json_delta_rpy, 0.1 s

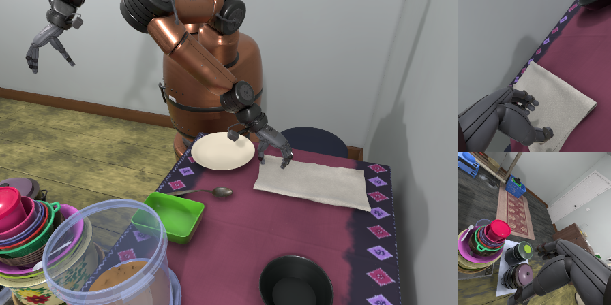R 538 109 273, 0 0 -100, 100 0 0, 81, tips 13 -10 103, 18 89 104, 3 90 105, -11 90 102. L 53 538 44, -1 1 -100, 73 -68 -1, 44, tips 13 -11 104, 17 -68 105, 3 -68 105, -10 -68 102. Camera 465 1132 617, -34 -73 -60, -90 44 -2

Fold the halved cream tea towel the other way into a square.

{"right": {"position": {"x": 0.0, "y": 0.1, "z": 0.0}}, "left": {"position": {"x": 0.4, "y": -2.4, "z": -10.3}}}
